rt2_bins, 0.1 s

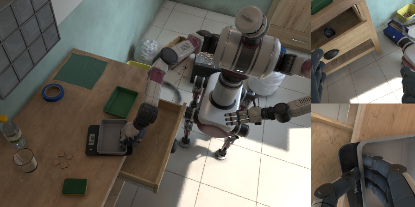R 809 -425 207, 20 -34 -92, 31 -87 39, 0, tips 0 -11 144, 23 6 146, 0 5 146, -23 5 147. L 464 32 217, -7 -80 -60, -83 38 -41, 126, tips 0 76 145, 23 -74 147, 0 -74 147, -23 -74 147. Camera 1375 -173 1301, -60 -14 -79, -32 94 8

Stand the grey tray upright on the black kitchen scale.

0 128 128 128 128 128 128 251 128 126 128 128 129 128 128 130 128 128 130 128 128 128 128 128 128 128 0 128 128 128 128 128 128 128 128 128 128 128 128
